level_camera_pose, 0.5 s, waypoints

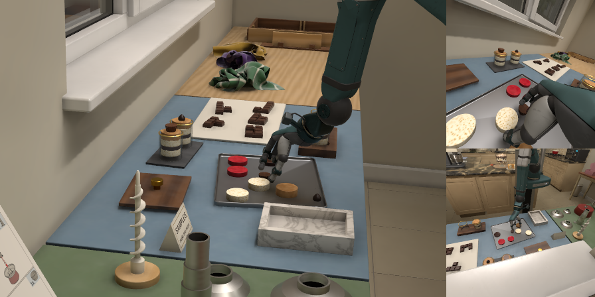R 130 614 1617, -41 91 -11, -26 0 97, 40, tips 15 9 124, 15 84 126, 6 43 74. Camera 1439, 1 33 94, 100 -4 0
R532654654459591489474500597040t500500500i500500500m500500500

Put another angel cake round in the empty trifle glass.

R529656653459590488472500596040i500501500
